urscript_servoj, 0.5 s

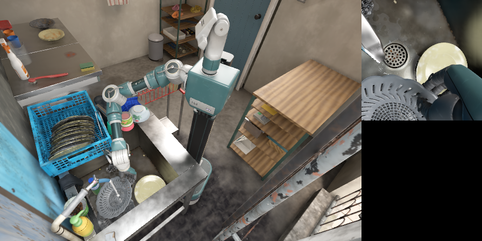R joints 54 49 -85 91 -112 64 46, 512 -205 222, 62 6 -78, -78 8 -62, 0, tips 17 58 118, 20 70 125, 4 68 125, -12 65 121, -28 69 109. Torso joints 732. Base. Camera 771 195 1251, -61 -26 -75, -48 87 9
servoj([0.9349, 0.8547, -1.4771, 1.5960, -1.9631, 1.1133, 0.8104])
rq_move(255)
set_thumb([0.017, 0.058, 0.118])
set_index([0.020, 0.070, 0.125])
set_middle([0.004, 0.068, 0.125])
set_ring([-0.012, 0.065, 0.121])
set_little([-0.028, 0.069, 0.109])
set_torso([0.732])
set_base([0.000, 0.000, 0.0000])

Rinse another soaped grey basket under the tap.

servoj([0.9200, 1.0263, -1.3312, 1.8169, -1.7676, 1.0167, 0.9286])
set_thumb([0.018, 0.070, 0.111])
set_index([0.021, 0.058, 0.121])
set_middle([0.004, 0.063, 0.123])
set_ring([-0.012, 0.064, 0.120])
set_little([-0.027, 0.069, 0.109])
set_base([0.000, 0.000, 0.0004])
